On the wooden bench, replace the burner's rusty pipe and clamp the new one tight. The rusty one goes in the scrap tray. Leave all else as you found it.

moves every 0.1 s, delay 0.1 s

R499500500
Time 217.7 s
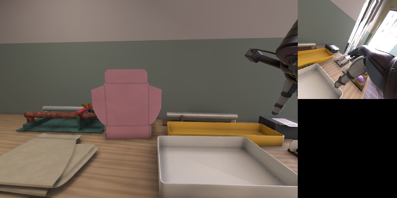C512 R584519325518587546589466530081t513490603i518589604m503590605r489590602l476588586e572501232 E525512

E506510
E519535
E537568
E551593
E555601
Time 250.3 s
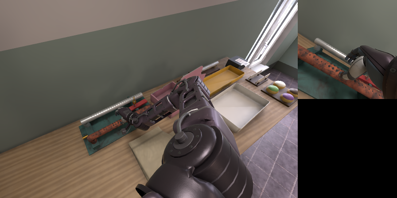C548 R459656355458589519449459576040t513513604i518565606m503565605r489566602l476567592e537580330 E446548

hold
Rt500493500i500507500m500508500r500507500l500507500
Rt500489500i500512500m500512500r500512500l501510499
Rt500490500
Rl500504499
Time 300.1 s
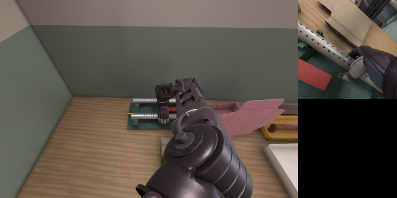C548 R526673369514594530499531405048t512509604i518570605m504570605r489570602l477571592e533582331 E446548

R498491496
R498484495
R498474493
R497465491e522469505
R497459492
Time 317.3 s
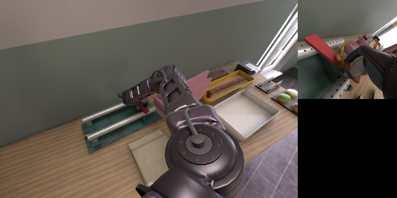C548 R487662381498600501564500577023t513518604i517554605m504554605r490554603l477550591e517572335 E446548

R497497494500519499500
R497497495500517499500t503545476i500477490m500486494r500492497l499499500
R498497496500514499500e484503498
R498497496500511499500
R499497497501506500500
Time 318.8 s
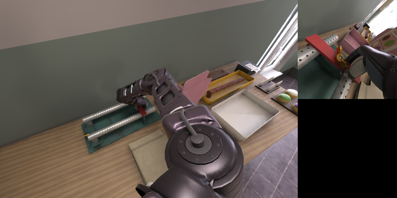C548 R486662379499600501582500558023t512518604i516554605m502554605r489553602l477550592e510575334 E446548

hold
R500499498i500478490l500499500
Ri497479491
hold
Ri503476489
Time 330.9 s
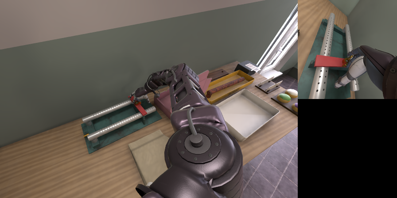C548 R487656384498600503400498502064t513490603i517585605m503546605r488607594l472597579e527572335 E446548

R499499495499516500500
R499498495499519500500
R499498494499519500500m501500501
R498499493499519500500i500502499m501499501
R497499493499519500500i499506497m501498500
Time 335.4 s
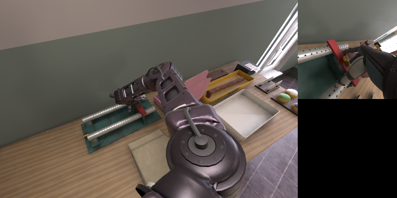C548 R478656379500600502554498584064t513490603i537580605m501551606r488607594l472597579e512570336 E446548

hold
hold
R493500501501498502500
R494500501501493502500
R495499500501489502500i492511497
R495499500500486501500i491511497
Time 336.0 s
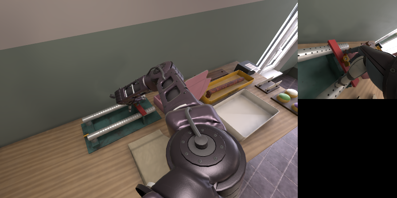C548 R478656379500600503547498588064t513490603i536582605m502550606r488607594l472597579e515569337 E446548

R495499500499484501500i491511497
R495499499499483501500i491511497
R496499499500482501500i490510496e509493502
R497498499499482500500i490510496e511493501
R498498499499482500500i489509496m501485490
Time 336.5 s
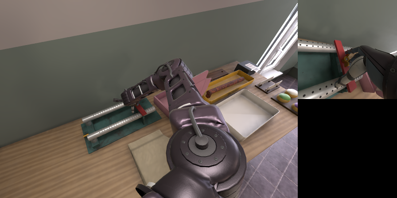C548 R479656379500600502517498598065t513490603i526588605m503547605r488607594l472597579e522566337 E446548

R499496499499483500500i489509495m500485490
R500491498500483500500i489508495
R500486498501483501500i489508495
R500482498502486502500
R502482498502490501500i494507496
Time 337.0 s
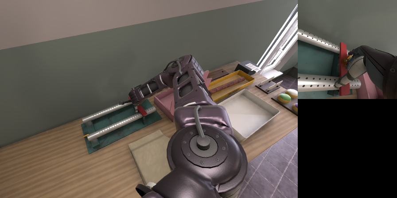C548 R480654378499600501489499599061t513490603i514592603m504534597r488607594l472597579e530564336 E446548

R502490499501494501500
hold
R500500500
hold
R499499499501499500500t500509501i508490505m501513506r501479508l503492506
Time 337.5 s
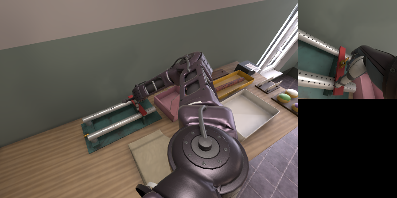C548 R481649379498600502479497598062t513490603i508598599m504531595r488607594l472597579e535561336 E446548

R500499500501496500500t500515501i510480506m500543510r502471508l504482511
R500499501501491499500r501476505
R500500503502486499500t500505500i502488501r500486501
R500500504502483500500t500502500i500494500r500493500l501495502
R501500505502483500500l501496501
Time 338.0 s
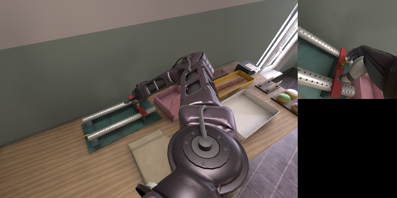C548 R481650380498600505464495593059t513503604i518577605m504573605r489577602l476579590e537561336 E446548

R500499505503483500500e502497500
R500499504503482500500l500499501
R499499504502482499500
R500499505502482499500
R500499505503482500500
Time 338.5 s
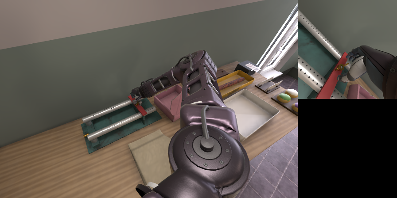C548 R481649383497600508438492578057t513504604i517574606m504574605r489574602l477576591e537560336 E446548

R500499504503482500500
R500500504502483500500
R500499504502486500500
R500499502501490499500
R499499500501494499500
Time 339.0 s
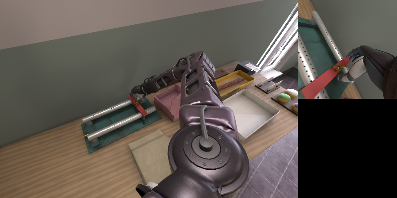C548 R481649386494599511416490553057t513504604i517574606m504574605r489574602l477576591e536561336 E446548

hold
hold
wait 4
R500499499
R500500499
R500506499498500500500
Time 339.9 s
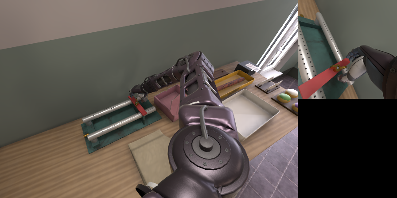C548 R481649386495599511414490550057t513504604i517574606m504574605r489574602l477576591e536561336 E446548

R499512499497501499500
R499515499497501499500
R499513499497500499500
R500508498
hold
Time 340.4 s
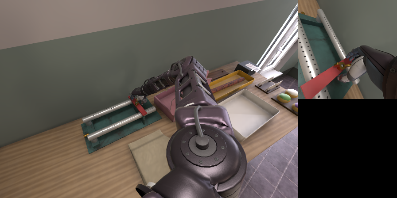C548 R481656386496600506414494551057t513504604i517574606m504574605r489574602l477576591e531566336 E446548

hold
hold
Rt508506500m500494500
Rt520518499m500487501
Rt518527499m499488502
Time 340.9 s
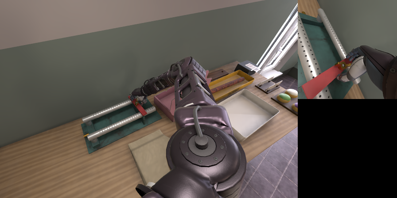C548 R481656386496600506414494551048t522511605i517574606m504568605r489574602l477576591e531566336 E446548

Rt511524498m499488501
Rm500486499
Rt502521495m501485497
Rt501529489m501484495
Rt498532488
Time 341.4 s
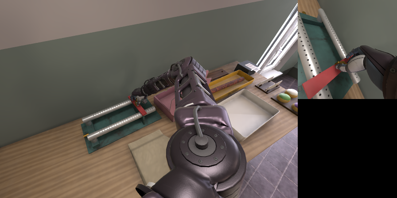C548 R481656386496600506414494550028t531526605i517574606m503558608r489574602l477576591e531566336 E446548

Rt497532487
Rt497532487
Rt497532486
hold
R496499502500503500500
R497499502500509500500
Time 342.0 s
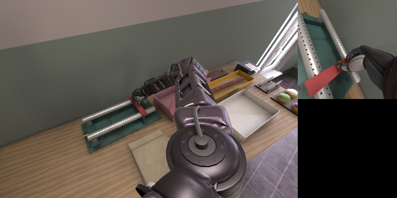C548 R482656386496600506414494550025t527530605i517574606m503560608r489574602l477576591e531566337 E446548

R497499502500514501500
R497499502499517501500
R497500502499519501500
R497500503500518501500
R498500503500517501500t509512494
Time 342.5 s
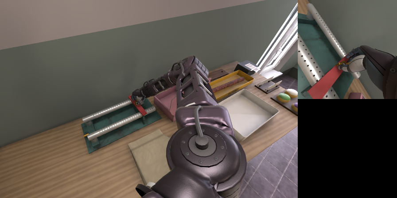C548 R482656386496600505426494567028t523528606i517574606m504563609r489574602l477576591e532565337 E446548

R499500504500516501500t506510495
R499501503500515501500t504512495
R501501501500514500500t502519494
R503500501500512500500t503525492
R503500501500508500500m498483494
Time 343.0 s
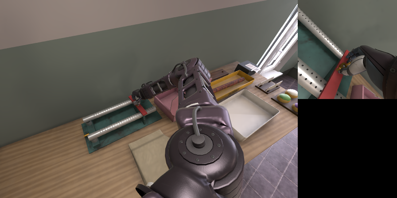C548 R481656386496600506445493583035t516520606i517574606m505561608r489574602l477576591e535566336 E446548

hold
hold
R503501502500508500500
R503501502500513500500
R503500502500514500500
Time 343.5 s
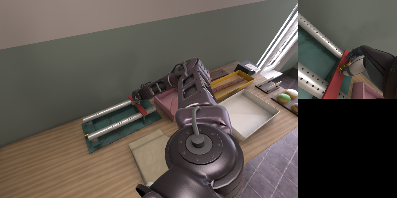C548 R481656386496600505452493587034t513521606i517574606m506563609r489574602l477576591e534567336 E446548

R503500503500514500500
R504501503500513500500e494499501
R505501502500512500500
Rt522523492
hold
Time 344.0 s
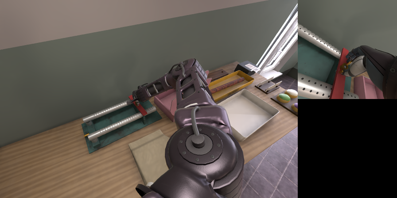C548 R481656385495600505467493594035t508521606i518574606m507563609r489574602l477576591e533567337 E446548

hold
hold
R505501502500509499500t522524492
R504501502500513499500
R504501502500514499500
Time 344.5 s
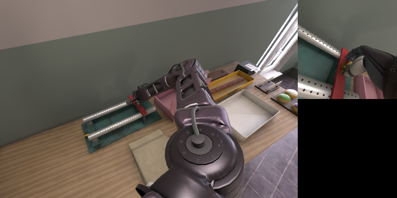C548 R481656385495600505470493595036t508521606i518574606m508564609r489574602l477576591e532567336 E446548

R504501502500514500500
R501500500500497500500
hold
R501500500
hold
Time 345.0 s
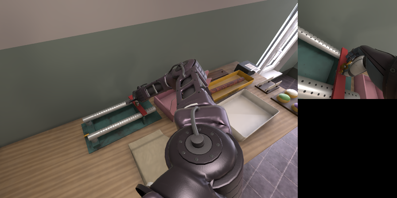C548 R480656385495600505469493595036t509521606i518574606m507564609r489574602l477576591e532567336 E446548

hold
Rt515513497m497489497
R500499500t502501500i500499500m500499500
Rt500498500i500502500m500502500r500502500l500502499
Rt501496500i500504500m500504500r500505500l500504499
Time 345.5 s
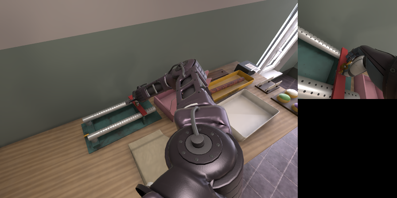C548 R480656385495600505470493595037t508519606i519574606m508564609r489574602l477576591e532567336 E446548

Rt503488499i499509500m499512498r500509500l500508497
R501499499t506481498i499510500m499514497r500512500l500508496
Rt507481498m498514496r500506500l500504498
R500497498t505491499i499495500m496504497r500496500l500495502
R499487498t501506500i499494501m497499499r500490500
